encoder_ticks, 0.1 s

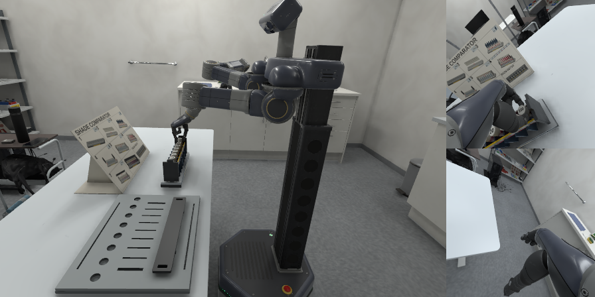R joints 39 102 86 87 -64 -92 -85, 222 -672 265, 0 0 -100, 77 -64 0, 96, tips 15 -12 123, 21 106 124, 4 106 125, -13 107 122, -28 104 102. L joints -23 90 -105 64 58 -77 96, 474 -204 120, 0 -2 -100, -100 0 0, 8, tips 15 -30 124, 15 -62 125, 6 -45 62, -10 -43 56, -22 -41 51. Torso joints 526. Base. Camera 288 955 550, -3 -92 -38, -100 2 4
2497,3203,3028,3039,1318,1002,1079,96,15,-12,123,21,106,124,4,106,125,-13,107,122,-28,104,102,1781,3067,858,2778,2708,1173,3146,8,15,-30,124,15,-62,125,6,-45,62,-10,-43,56,-22,-41,51,526,0,0,2048

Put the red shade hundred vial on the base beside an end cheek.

2497,3203,3028,3039,1318,1002,1079,96,15,-12,123,21,106,124,4,106,125,-13,107,122,-28,104,102,1780,3063,857,2777,2705,1175,3148,0,16,-39,121,16,-52,122,6,-45,62,-10,-43,56,-21,-41,51,526,0,0,2048
